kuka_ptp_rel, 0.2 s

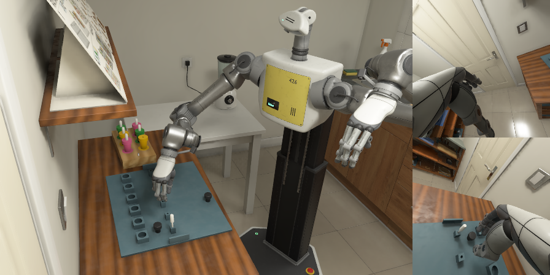R joints 39 33 -44 105 32 -74 34, 668 -110 1015, 0 -1 -100, 90 43 0, 31, tips 15 27 134, 25 74 135, 7 74 135, -11 44 71. L joints 29 93 13 118 91 -93 36, 510 484 1426, 0 0 -100, -100 0 0, 104, tips 9 10 133, 25 -112 135, 7 -113 135, -11 -113 131. Torso joints 880. Base. Camera 1328 794 1901, -60 -63 -49, -73 68 2

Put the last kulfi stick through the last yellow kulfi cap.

R: PTP_REL {A1 2.27, A2 -3.67, A3 -2.52, A4 -5.36, A5 0.40, A6 3.04, A7 -2.58}
R: GRIP(30.8)
L: PTP_REL {A1 -0.06, A2 -0.01, A3 0.08, A4 0.11, A5 -0.01, A6 -0.02, A7 0.08}
